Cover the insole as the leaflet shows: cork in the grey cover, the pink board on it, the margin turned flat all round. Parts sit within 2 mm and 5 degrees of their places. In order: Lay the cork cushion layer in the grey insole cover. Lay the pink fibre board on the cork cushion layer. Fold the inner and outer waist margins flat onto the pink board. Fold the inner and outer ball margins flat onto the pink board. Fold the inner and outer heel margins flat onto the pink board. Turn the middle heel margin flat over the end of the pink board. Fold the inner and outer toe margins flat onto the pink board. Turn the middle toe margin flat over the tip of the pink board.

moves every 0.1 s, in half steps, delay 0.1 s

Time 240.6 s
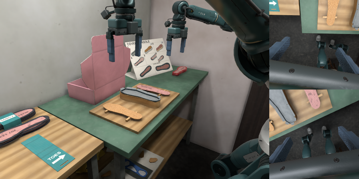C524 R544552483499600500571501570110e616514501 L483542407500600500571500570110e511478337

B520530519
B522533521
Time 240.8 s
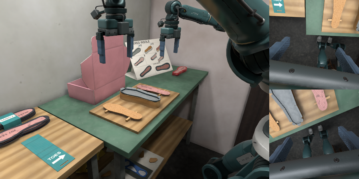C524 R534552480499600500569501572110e605514500 L475542402500600500569500572110e505478332

B524535522
B525536523
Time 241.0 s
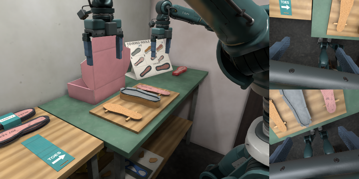C524 R521552475499600500567501575110e592514497 L466542395500600500566500575110e497478327

B524536523
B524536523
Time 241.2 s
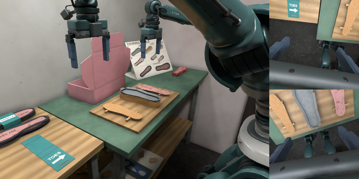C524 R509553470500600500564500577110e578514494 L456542388500600500564500577110e490478321

B523535522
B522533521
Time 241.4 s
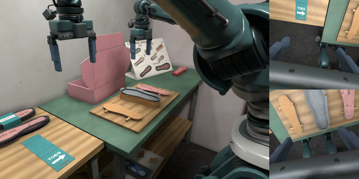C524 R500552465499600500562500578110e572514493 L449542382500600500562500579110e487478318

B520529519
B518525517
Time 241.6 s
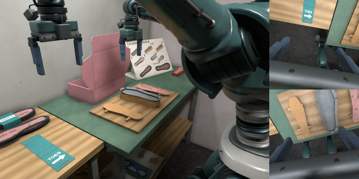C524 R486553459500600500559500581110e554514488 L439542374500600500559500581110e478478309

B515521514
B511517511
